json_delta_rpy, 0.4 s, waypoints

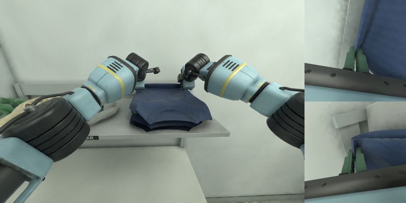R 762 -207 1322, 84 -2 -54, -54 1 -84, 6. L 764 29 1323, 84 -2 -54, -54 0 -84, 6. Base. Head -3 20. Camera 146 -5 1451, 94 -5 -35, -5 -100 0

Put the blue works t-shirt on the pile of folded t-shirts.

{"right": {"position": {"x": 2.6, "y": -0.2, "z": -6.7}, "grip": 0.00}, "left": {"position": {"x": 2.9, "y": 0.7, "z": -6.9}, "rotation": {"roll": 0.0, "pitch": 0.0, "yaw": 0.1}, "grip": 0.00}, "base": {"forward": 0.0, "left": -0.1, "turn_left": 0.0}}
